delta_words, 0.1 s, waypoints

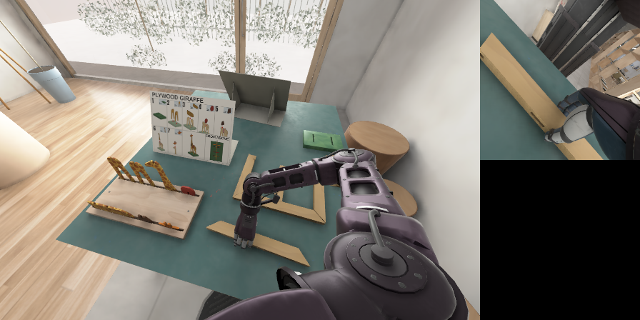R 28 587 173, -4 100 1, -20 0 -98, 35, tips 15 18 107, 20 66 108, 2 64 107, -13 62 104, -24 77 91. Base. Head -24 48. Camera 1408, 0 74 67, 100 0 0

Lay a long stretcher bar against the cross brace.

R up 43 tipnear 1 tipright 3 close 15t499527494i500491499m501491498r501490498l501500500 B500499500 E501500
